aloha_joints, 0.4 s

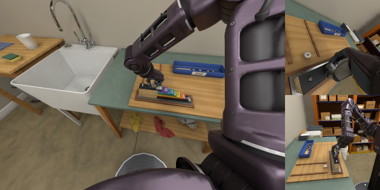R joints 135 12 -141 113 107 -77 152, 448 -129 958, 0 0 -100, 23 -97 0, 19, tips 13 23 104, 20 55 105, 5 54 105, -9 36 47, -18 35 43. Torso joints 590. Base. Camera 126 -14 1305, 61 -11 -79, -18 -98 0
[2.364, 0.202, -2.468, 1.967, 1.863, -1.345, 2.645, 0.24, 0.013, 0.023, 0.104, 0.020, 0.055, 0.105, 0.005, 0.054, 0.105, -0.009, 0.036, 0.047, -0.018, 0.035, 0.043, 0.590, 0.000, 0.000, 0.000]

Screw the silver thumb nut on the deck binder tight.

[2.390, 0.245, -2.460, 2.053, 1.736, -1.291, 2.554, 0.33, 0.013, 0.019, 0.104, 0.020, 0.059, 0.105, 0.005, 0.059, 0.105, -0.009, 0.035, 0.047, -0.018, 0.035, 0.043, 0.590, 0.000, 0.000, 0.000]
